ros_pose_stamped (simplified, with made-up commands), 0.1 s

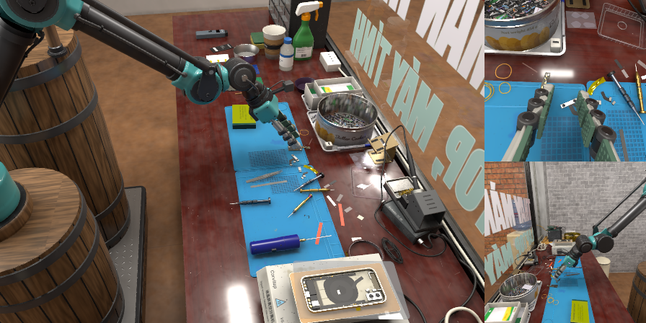R 111 783 70, 12 59 -80, 98 -20 1, 32. Camera 954 514 802, -72 10 -69, 15 99 0
pose: {position: {x: 0.1112, y: 0.7831, z: 0.0704}, orientation: {x: -0.733, y: -0.600, z: -0.249, w: 0.201}}
gripper: {position: 0.0319}

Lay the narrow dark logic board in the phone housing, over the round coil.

pose: {position: {x: 0.0898, y: 0.7827, z: 0.0561}, orientation: {x: -0.719, y: -0.618, z: -0.243, w: 0.206}}
